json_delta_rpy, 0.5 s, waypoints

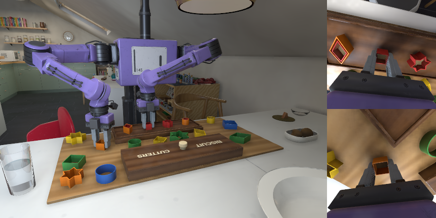R 427 -298 30, 0 0 -100, 57 82 0, 37. L 348 -83 51, 0 0 -100, 1 100 0, 30. Base. Camera 1150 -332 366, -89 36 -27, 37 93 1

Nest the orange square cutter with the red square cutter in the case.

{"right": {"position": {"x": -1.2, "y": 4.0, "z": 35.7}, "rotation": {"roll": -0.1, "pitch": -0.2, "yaw": 1.0}, "grip": 0.35}, "left": {"position": {"x": 5.2, "y": 8.0, "z": 30.9}, "rotation": {"roll": 0.0, "pitch": 0.0, "yaw": -0.7}, "grip": 0.40}}
